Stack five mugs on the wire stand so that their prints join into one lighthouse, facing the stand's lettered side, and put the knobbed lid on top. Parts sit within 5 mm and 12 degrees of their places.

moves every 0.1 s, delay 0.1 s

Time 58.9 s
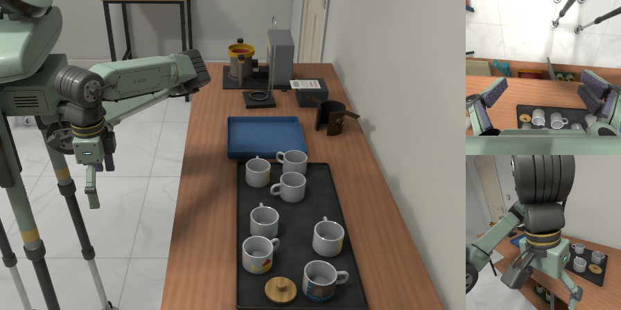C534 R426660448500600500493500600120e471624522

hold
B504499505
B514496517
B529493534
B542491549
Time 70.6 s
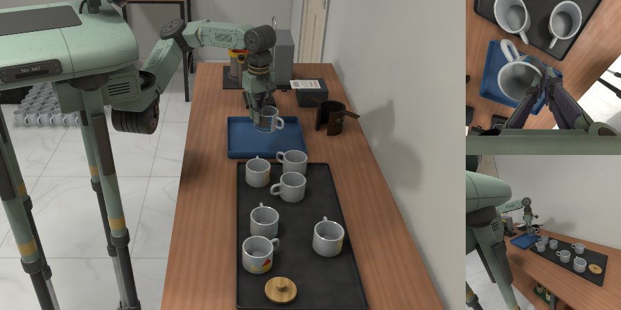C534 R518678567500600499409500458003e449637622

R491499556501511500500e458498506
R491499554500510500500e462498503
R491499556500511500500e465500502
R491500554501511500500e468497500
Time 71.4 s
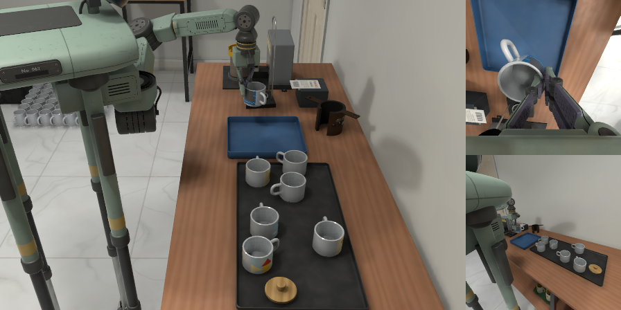C534 R510678613499600499401499488003e423636624

R494499556501511499500
R497500554501511499500
R500500556501511500500
R504499555501510500500
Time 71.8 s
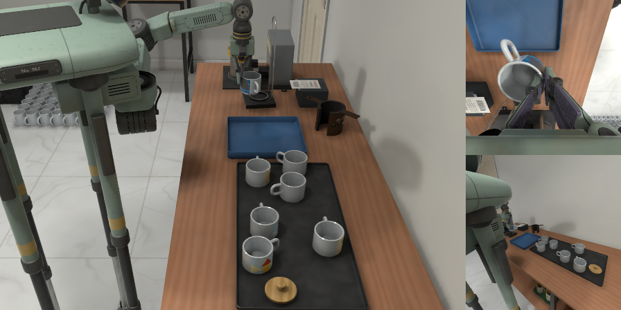C534 R508678634500600499400500502003e421638624

R510499554501511500500
R515501553501511500500
R521507550501510499500
R523515544501508499500
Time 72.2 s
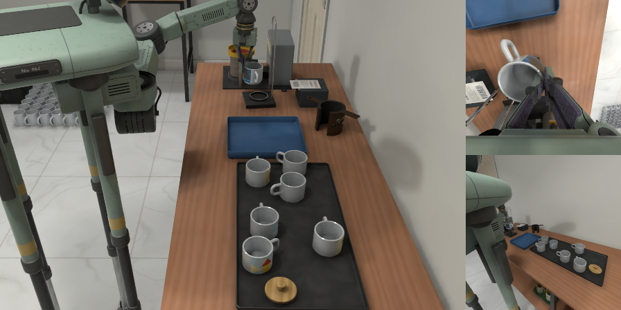C534 R512678657499600499401499517003e430640625

R519527531501506499500
R513535518501504500500
R507532508
R504521501
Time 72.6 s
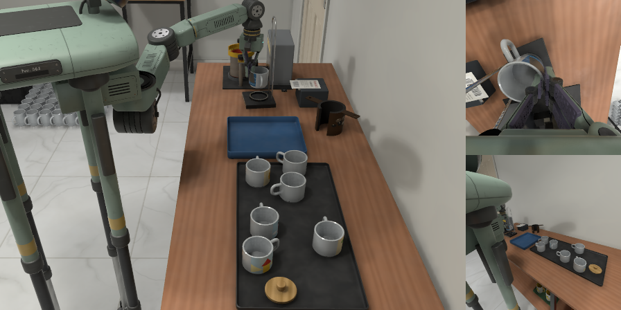C534 R519690669499600500403499524003e441645626

R502511499
hold
hold
hold
hold
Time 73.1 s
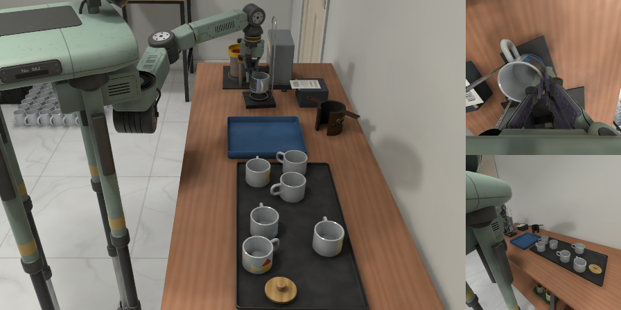C534 R519694669499600500403499524003e441648626

R500505501499500498500
R500512502499500497500
R499515502
R500513500
R500510500
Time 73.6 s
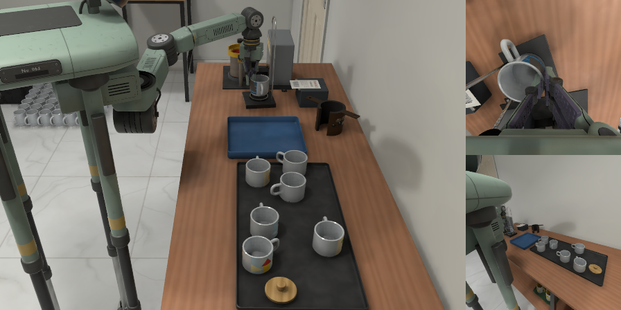C534 R519698670502600499403502524003e440651627

R500508500
R499506500
R500503500
R500501500
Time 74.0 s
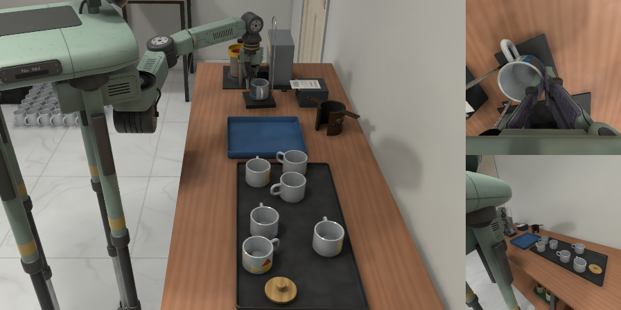C534 R519702670502600499403502524003e439653627

hold
hold
R500500500500500500524
hold
hold
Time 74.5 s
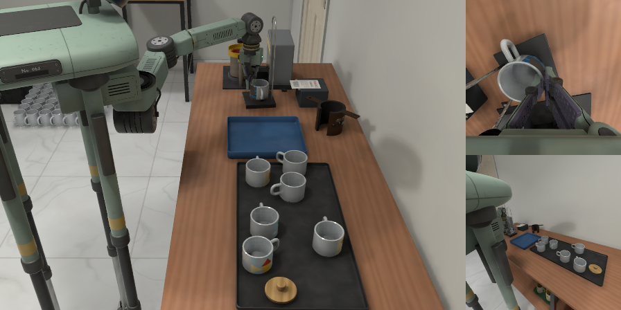C534 R519702670502600499403502524004e439653627

hold
hold
hold
R500499500
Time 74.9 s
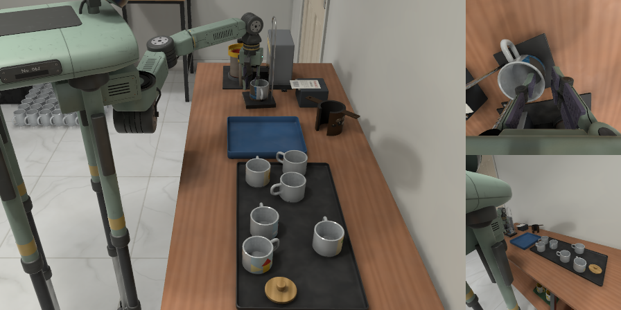C534 R519702670502600499403502524030e439653627

R500494500
R500487500
R500480500
R499475498500501501500
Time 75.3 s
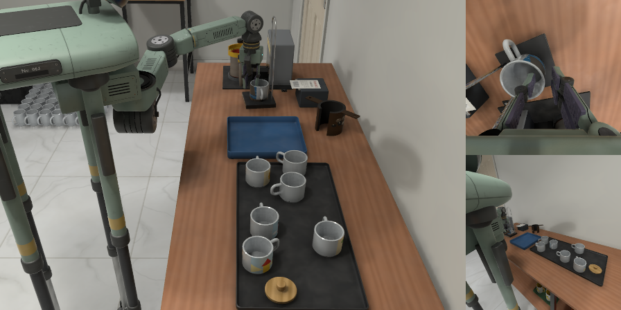C534 R519700670502600499403502524030e440651627

R496470486500504501500
R493469472501507501500
R490479460501513501500
R490490454500518501500e474488498
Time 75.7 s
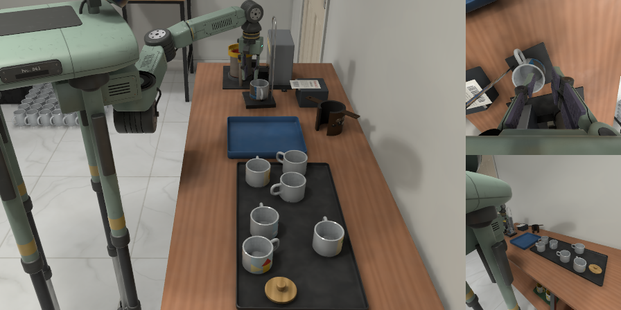C534 R517687662501600501405501531030e434644626

R493498451499520501500e477486497
R498500448499520501500e484489497
R504501448499520500500
R509501449499521500500
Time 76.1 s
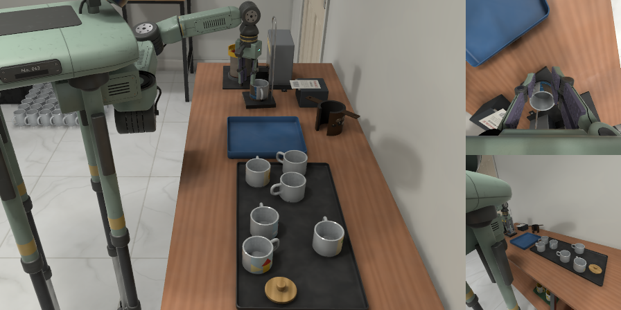C534 R515686642500600501417500556030e427640625

R513500450499521500500
R516501451499520500500
R519501452499520500500
R521500453499520500500
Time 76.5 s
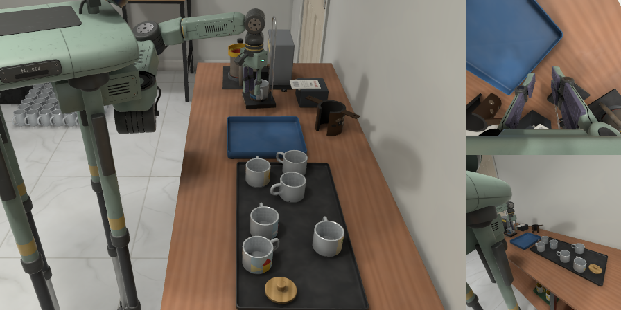C534 R520686623500600501435500576030e430640625

R521500453500521501500
R521500453500521500500
R521500454499520500500
R521500454499520500500
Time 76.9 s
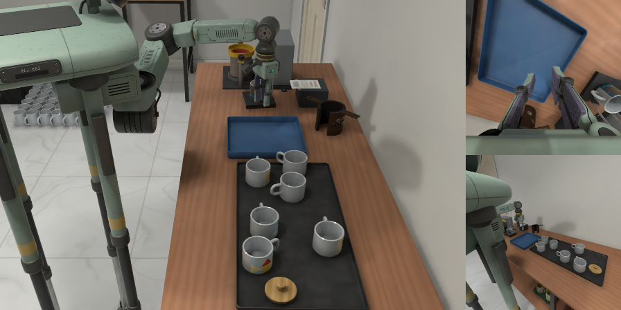C534 R528686604500600501460499592030e442640625

R521500454500520500500
R521500453500520500500
R521500454499520500500
R521501454499520500500
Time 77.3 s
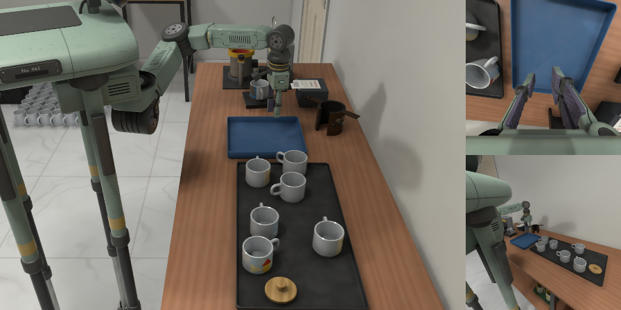C534 R537686584500600501488499599030e456640621

R520503455500519499500
R520505455500519499500
R520508456500518500500
R519512460499516500500
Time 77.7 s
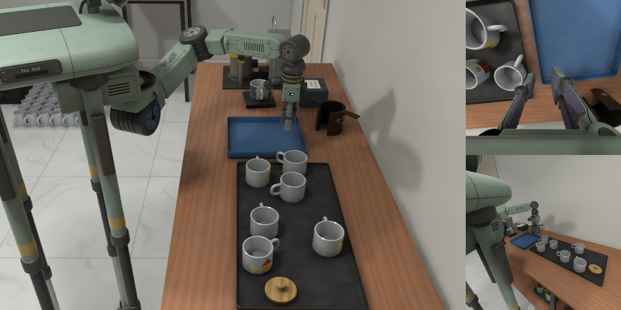C534 R546687565500600500517500599030e472641615

R513516470499511500500
R507516484
R503511493500501499500
hold
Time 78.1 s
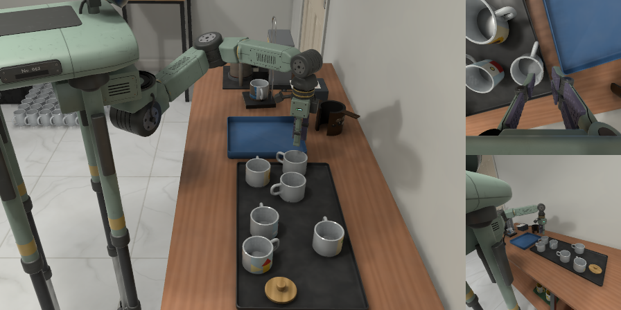C534 R551694552499600500533500594030e483644609

hold
hold
R500508500
R500518500
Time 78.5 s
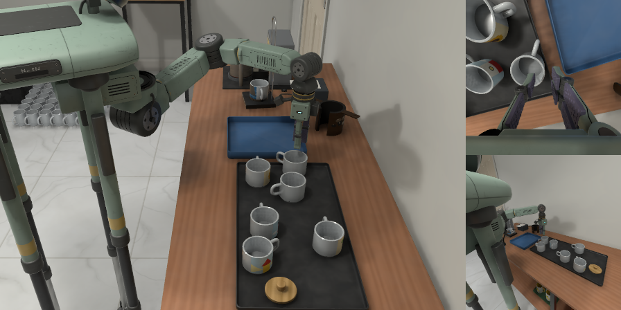C534 R551694551500600500533500594030e483644609

R500525500
R500526500500500500486
R500520500
R500513500
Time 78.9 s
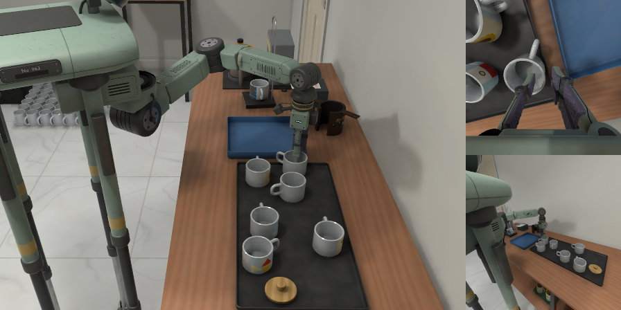C534 R552703551500600500533500594028e483648610

R500506500
hold
hold
R500500500500500500484
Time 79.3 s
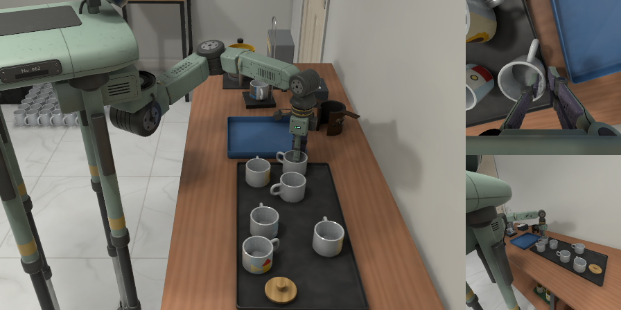C534 R551706551500600500533500594016e483650610

hold
hold
hold
hold
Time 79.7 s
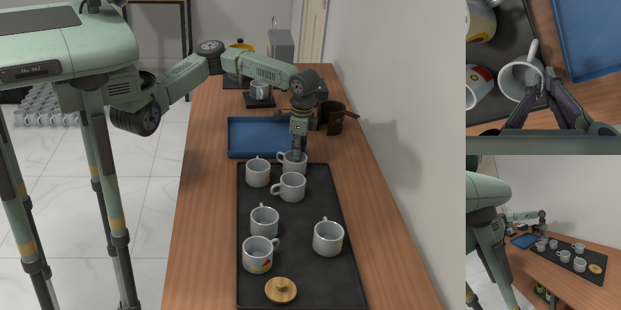C534 R551706551500600500533500594004e483650610

hold
hold
hold
R500489500
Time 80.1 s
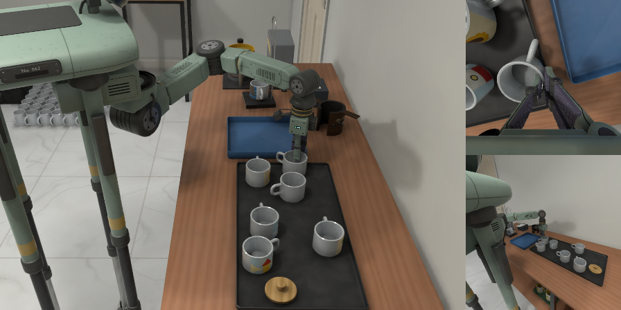C534 R551706551500600500533500594004e483650610

R500477500
R500465500
R499457502
R495455509500494500500
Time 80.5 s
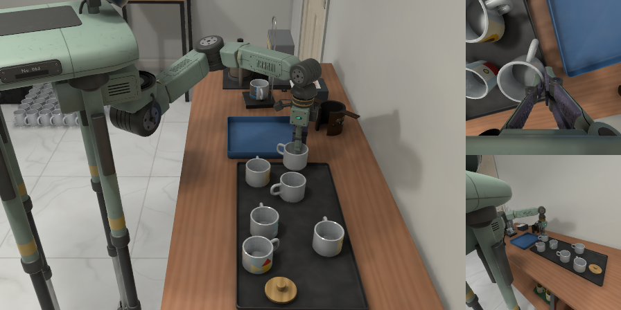C534 R551694552500600500533500594004e483644609

R490458518500488500500
R486470526500484500500
R485480531500481501500
R483488533499480501500e471490513
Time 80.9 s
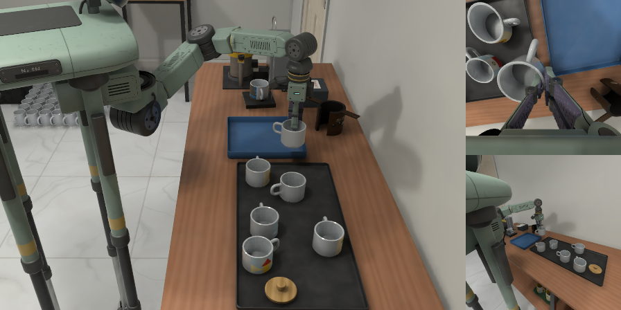C534 R546680562500600500512500599004e474637613

R483493533500481500500
R482495534500480500500
R482497533500480500500
R482499533500480500500
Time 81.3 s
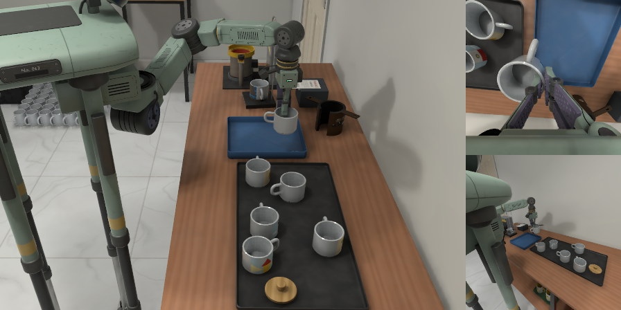C534 R540678574500600500486500599004e464635617

R482499532500481500500
R483499533500480501500
R483499533500480501500
R483500532500480500500
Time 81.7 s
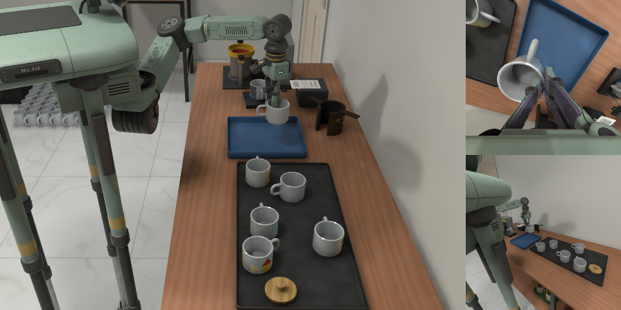C534 R532678590500600500455500589004e449634622

R483500530500481500500
R483499530500480500500
R483499531500480500500
R484499530500481500500
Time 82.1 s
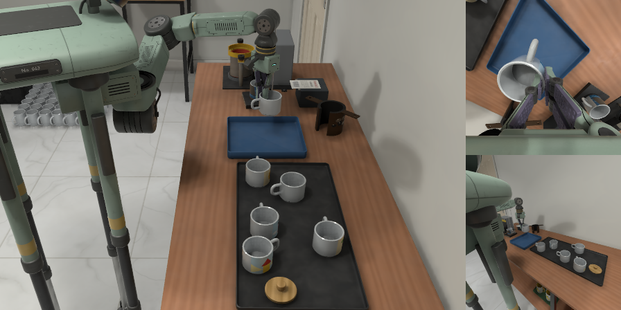C534 R525678601500600500434500575004e441634623

R484500530500481500500e478496500
R484500529500480500500e479495499
R485499529500480500500
R486499529500481500500
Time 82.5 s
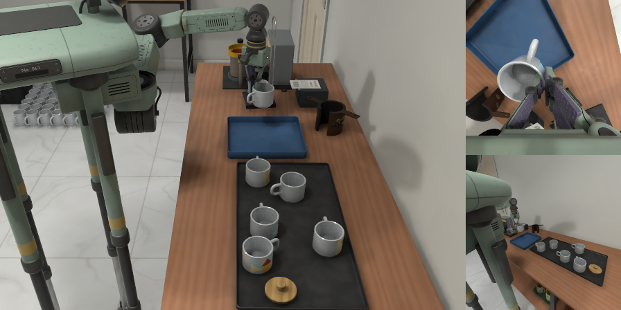C534 R518678615500600500414500551004e429633623

R486499529500480500500
R486499529500480500500
R488499528500481500500
R490500529500481500500
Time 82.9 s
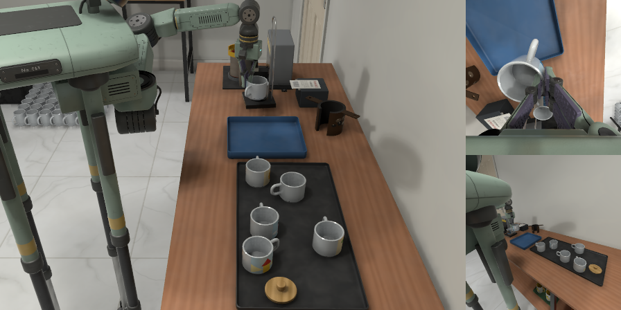C534 R512678627500600500403500524004e424632623

R491500529501481500500
R494499530501480500500
R497499530500480500500
R500499530500480499500
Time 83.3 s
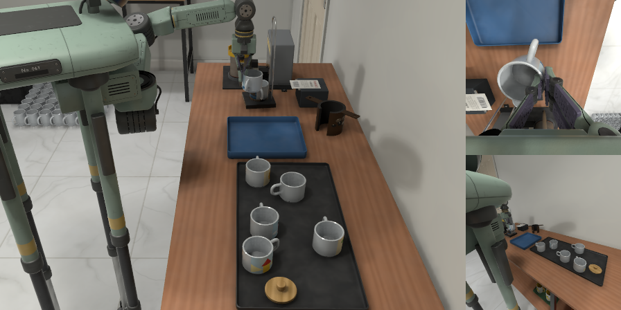C534 R510678640499600499400499495004e423632622

R503500529501481499500
R508499529501481500500
R513500530500481500500
R518501531500484500500
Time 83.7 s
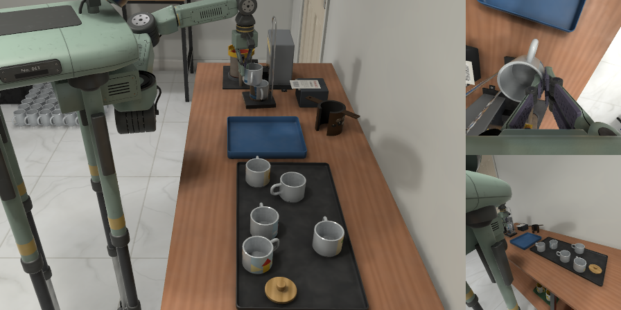C534 R512678651500600499404500471004e426632623

R520502532501488499500
R516504526501493499500
R511506517
R505505508
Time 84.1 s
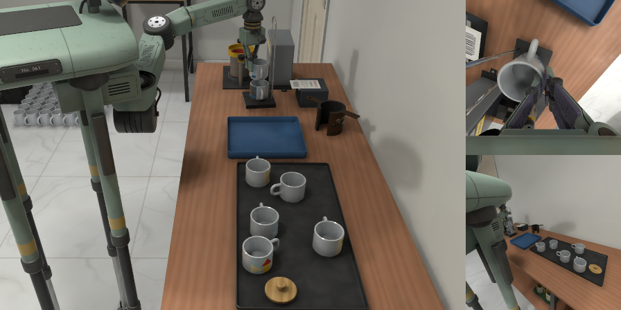C534 R519680663500600499410499456004e439634623

R502501502501501500500
hold
R500499500
R500501500
